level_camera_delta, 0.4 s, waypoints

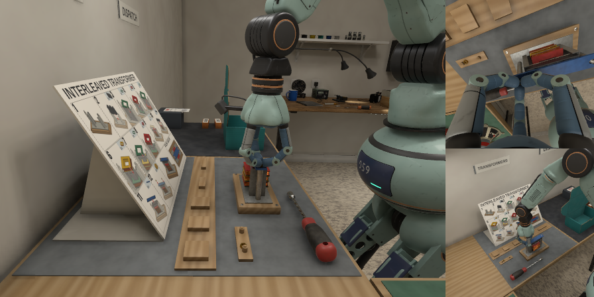R 87 210 537, 0 100 1, 72 0 69, 4, tips 0 -9 133, 9 5 133, -9 5 133. Base. Camera 311, 1 31 95, 100 -3 0

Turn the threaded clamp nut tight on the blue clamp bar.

R500501500500494500509t500495500i504502500m496503500 B499499500
